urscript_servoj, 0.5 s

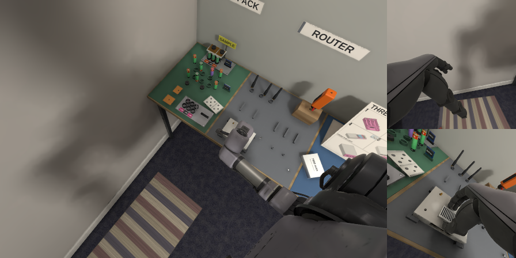R joints -19 5 95 -34 -71 89, 292 -401 47, -1 -1 -100, 23 -97 1, 41, tips 15 19 124, 23 74 125, 5 75 125, -11 40 64, -27 38 58. L joints -63 8 141 -16 -35 49, 195 293 218, 22 -20 -96, -89 -45 -11, 96, tips 15 12 123, 26 -105 124, 5 -106 125, -16 -106 122, -40 -102 103. Torso joints 624. Base. Camera 202 -37 909, 27 -24 -93, -66 -75 0
servoj([-0.3397, 0.0836, 1.6537, -0.5960, -1.2422, 1.5470]) # right
rq_move(147) # right
set_thumb([0.015, 0.019, 0.124]) # right
set_index([0.023, 0.074, 0.125]) # right
set_middle([0.005, 0.075, 0.125]) # right
set_ring([-0.011, 0.040, 0.064]) # right
set_little([-0.027, 0.038, 0.058]) # right
servoj([-1.1017, 0.1386, 2.4622, -0.2716, -0.6029, 0.8601]) # left
rq_move(0) # left
set_thumb([0.015, 0.012, 0.123]) # left
set_index([0.026, -0.105, 0.124]) # left
set_middle([0.005, -0.106, 0.125]) # left
set_ring([-0.016, -0.106, 0.122]) # left
set_little([-0.040, -0.102, 0.103]) # left
set_torso([0.624])
set_base([0.000, 0.000, 0.0000])

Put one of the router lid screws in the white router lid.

servoj([-0.3617, 0.0937, 1.8029, -0.5674, -1.3514, 1.4767]) # right
set_index([0.023, 0.073, 0.125]) # right
set_ring([-0.011, 0.040, 0.066]) # right
set_little([-0.027, 0.038, 0.059]) # right
